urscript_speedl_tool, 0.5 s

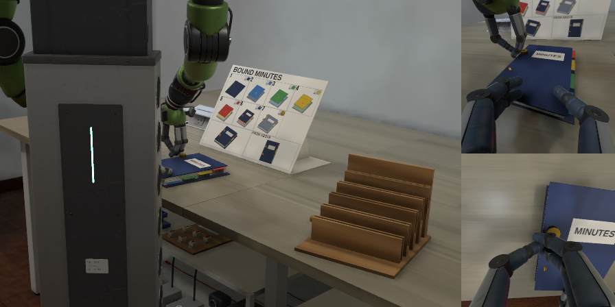R -162 524 1815, 3 100 -4, 74 -5 -67, 0, tips 0 0 140, 12 0 144, -12 0 145. L -188 523 1656, 50 40 77, 79 15 -60, 49, tips 0 33 146, 12 -33 147, -12 -33 147. Base. Camera 565, 1 28 96, 100 -2 0

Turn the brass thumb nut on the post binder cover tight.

speedl(in_tool([0.001, -0.002, -0.002, 0.01, -0.01, 0.44]), a=5) # right
rq_move(255) # right
set_thumb([0.000, -0.027, 0.011]) # right
set_index([0.000, 0.023, 0.010]) # right
set_middle([0.000, 0.023, 0.009]) # right
speedl(in_tool([0.000, 0.000, 0.000, 0.00, 0.00, 0.00]), a=5) # left
rq_move(155) # left
set_thumb([0.000, 0.005, 0.001]) # left
set_index([0.000, 0.000, 0.000]) # left
set_middle([0.000, 0.000, 0.000]) # left
set_base([0.000, 0.000, 0.000])
